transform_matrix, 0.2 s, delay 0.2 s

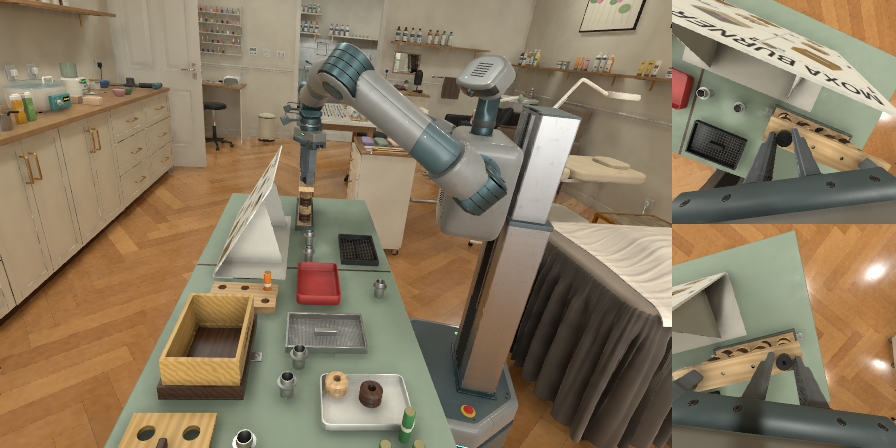R 620 -163 176, 0 0 -100, -14 -99 0, 36. L 574 11 175, 0 1 -100, 72 -70 0, 28. Base. Camera 276 1201 580, 14 -90 -42, -98 -19 9
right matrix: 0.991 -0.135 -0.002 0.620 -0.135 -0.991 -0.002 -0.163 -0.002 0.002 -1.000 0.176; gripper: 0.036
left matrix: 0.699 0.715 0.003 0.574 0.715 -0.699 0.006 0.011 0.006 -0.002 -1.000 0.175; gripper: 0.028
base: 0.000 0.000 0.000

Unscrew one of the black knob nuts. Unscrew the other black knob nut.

right matrix: 0.386 -0.923 -0.004 0.619 -0.923 -0.386 0.002 -0.163 -0.003 0.003 -1.000 0.176
left matrix: 0.970 -0.245 0.005 0.574 -0.245 -0.970 0.000 0.010 0.005 -0.001 -1.000 0.175; gripper: 0.043
